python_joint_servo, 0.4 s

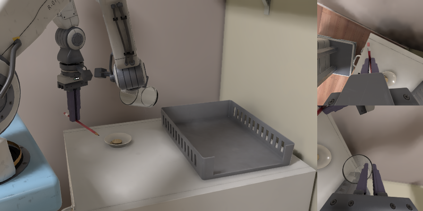R joints -33 49 112 147 52 -65, 727 230 184, 46 81 -37, 39 19 90, 11. L joints 24 36 131 -9 14 91, 567 325 76, -3 3 -100, 96 28 -2, 6. Torso joints 662. Camera 281 -634 481, 49 80 -36, 85 -52 0
right.servo_j([-0.577, 0.862, 1.949, 2.565, 0.904, -1.129])
right.gripper.move(0.011)
left.servo_j([0.424, 0.637, 2.280, -0.150, 0.245, 1.580])
left.gripper.move(0.006)
torso.move(0.662)

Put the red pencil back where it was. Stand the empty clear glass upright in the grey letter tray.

right.servo_j([-0.415, 0.813, 1.805, 2.141, 0.664, -0.486])
right.gripper.move(0.000)
left.servo_j([0.416, 0.644, 2.247, 0.032, 0.283, 1.178])
left.gripper.move(0.000)
